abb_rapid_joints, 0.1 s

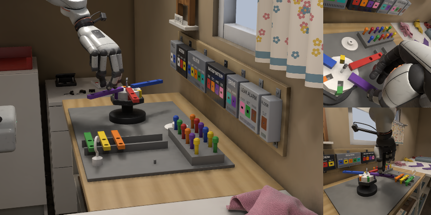R joints -15 -9 129 -62 67 80, 495 -9 157, 1 0 -100, 52 -85 1, 23, tips 21 44 177, 33 88 178, 9 88 178, -14 60 80, -31 59 73. Torso joints 443. Base. Camera 243 -1760 583, 23 93 -28, 97 -24 0
MoveAbsJ [-15.3,-9.3,129.3,-62.3,66.5,80.1], vmax, fine, tool0;
g_MoveTo 22.6;
Set_thumb [21.2,44.5,176.8];
Set_index [33.4,88.5,178.3];
Set_middle [8.9,88.4,178.0];
Set_ring [-14.5,60.2,80.1];
Set_little [-30.9,59.2,72.8];
Set_torso [442.8];
Set_base [0.0,0.0,0.0];

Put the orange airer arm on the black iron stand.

MoveAbsJ [-11.9,-12.6,130.2,-60.6,63.3,73.4], vmax, fine, tool0;
g_MoveTo 22.9;
Set_thumb [21.3,44.9,176.8];
Set_index [33.4,88.0,178.4];
Set_middle [8.9,88.7,178.0];
Set_ring [-14.5,58.6,85.7];
Set_little [-30.9,57.1,77.5];
